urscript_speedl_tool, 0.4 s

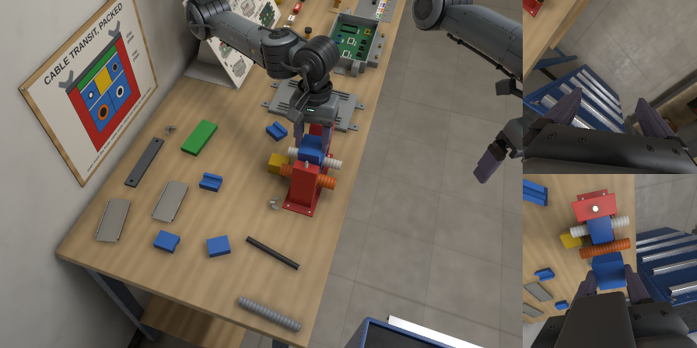R 115 709 590, 5 98 -17, 93 -10 -34, 50. L 459 617 453, 0 100 0, 96 0 27, 94. Base. Camera 894, 0 81 58, 100 0 0

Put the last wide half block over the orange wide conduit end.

speedl(in_tool([0.003, -0.006, 0.016, 0.03, 0.01, 0.00]), a=5) # right
rq_move(147) # right
speedl(in_tool([0.000, 0.000, 0.000, 0.00, 0.00, 0.00]), a=5) # left
rq_move(0) # left
set_base([0.000, 0.000, 0.000])
